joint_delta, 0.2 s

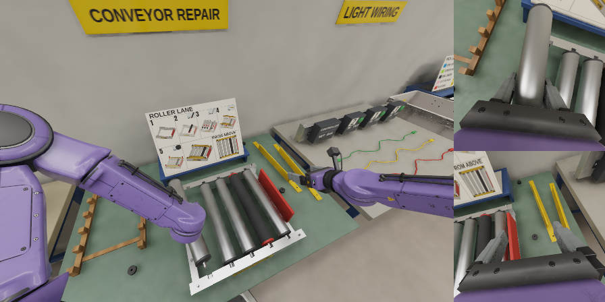R joints 168 45 -7 133 10 14 108, 514 -276 217, 72 26 -64, 34 -94 0, 94. L joints 129 23 42 141 42 86 122, 382 171 128, 49 31 -82, 53 -85 -1, 54. Torso joints 763. Base. Camera 133 3 684, 72 3 -69, 4 -100 0

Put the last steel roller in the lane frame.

R500501500500499500500500 L450444513483454483518479 B500500500
